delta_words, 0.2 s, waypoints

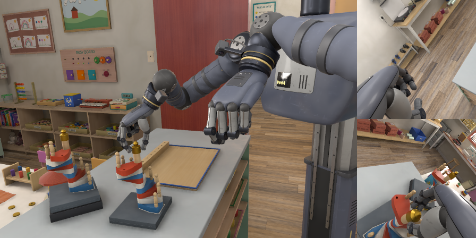R -149 308 824, 0 100 0, -99 0 -12, 28, tips 14 25 124, 24 67 126, 6 67 125, -9 41 56, -22 41 51. L 83 187 495, 0 100 0, 74 0 67, 9, tips 18 -30 106, 18 -64 107, 7 -44 74, -10 -40 66, -22 -39 59. Base. Camera 541, -1 26 96, 100 5 0

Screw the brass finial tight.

R away 1 ccw 21 open 5t501499500i500504500m500502500r499499505l500498505 L away 1 open 1t500500500i500500500m500500500r500500500l500499500 B500500500
